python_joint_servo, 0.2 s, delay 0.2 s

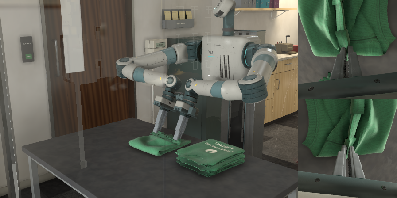R joints 80 26 -101 127 47 -90 15, 540 -65 46, 46 0 -89, 89 0 46, 7. L joints 79 28 -100 128 46 -90 12, 542 77 45, 45 -1 -89, -89 0 -45, 6. Torso joints 665. Base. Camera 1669 1144 610, -65 -73 -23, -74 67 -2
right.servo_j([1.398, 0.452, -1.764, 2.220, 0.816, -1.569, 0.260])
right.gripper.move(0.007)
left.servo_j([1.377, 0.490, -1.740, 2.227, 0.808, -1.567, 0.215])
left.gripper.move(0.006)
torso.move(0.665)
base.move(0.000, 0.000, 0.000)

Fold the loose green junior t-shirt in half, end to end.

right.servo_j([1.385, 0.445, -1.779, 2.241, 0.781, -1.590, 0.286])
right.gripper.move(0.005)
left.servo_j([1.362, 0.487, -1.753, 2.246, 0.770, -1.582, 0.239])
left.gripper.move(0.007)
